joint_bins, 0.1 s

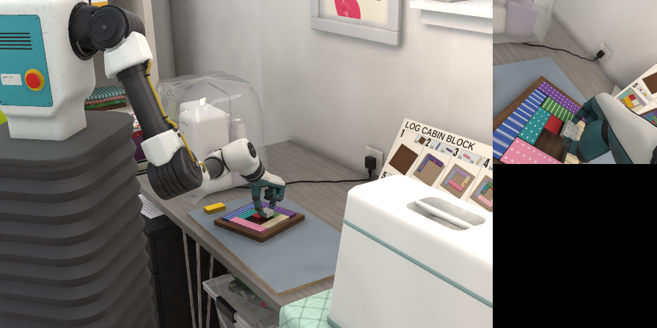R joints -19 25 98 -1 -48 42, 339 -405 61, 0 0 -100, 89 -45 0, 14, tips 15 26 124, 15 65 125, 7 45 63, -10 43 56, -22 41 51. Torso joints 448. Base. Camera -1312 -894 841, 89 29 -35, 29 -95 -5

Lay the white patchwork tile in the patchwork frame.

121 139 127 149 146 137 1 128 128 128 128 128 128 128 128 128 128 128 128 128 128 128 128 128 128 128
